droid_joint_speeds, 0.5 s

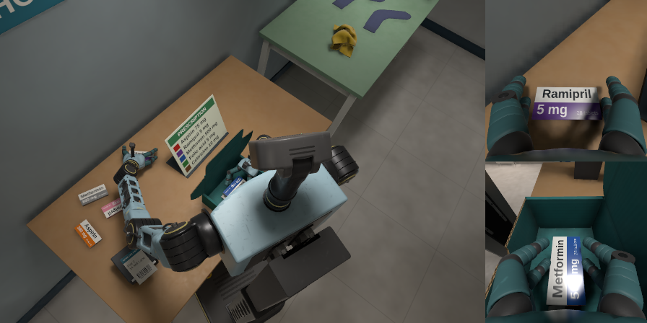R joints 5 38 -37 95 90 -73 -5, 300 -78 867, -30 76 -57, 93 37 0, 47, tips 19 -32 131, 19 32 131, -19 32 131, -19 -32 131. L joints 28 18 -28 48 74 -28 34, 644 195 829, 67 -42 -61, -53 -85 0, 112, tips 19 66 131, 19 -66 131, -19 -66 131, -19 66 131. Torso joints 822. Base. Camera -119 290 2105, 36 -32 -88, -50 -86 11

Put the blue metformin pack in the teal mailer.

[0.00, 0.00, 0.00, 0.00, 0.00, 0.00, 0.00, 0.44, 0.000, -0.017, 0.001, 0.000, 0.016, 0.001, 0.000, 0.024, 0.002, 0.000, -0.024, 0.000, 0.00, 0.00, 0.00, -0.01, 0.00, 0.00, 0.00, 0.05, 0.000, -0.010, 0.000, 0.000, 0.009, 0.000, 0.000, 0.010, 0.000, 0.000, -0.012, -0.001, 0.000, 0.000, 0.000, 0.000]
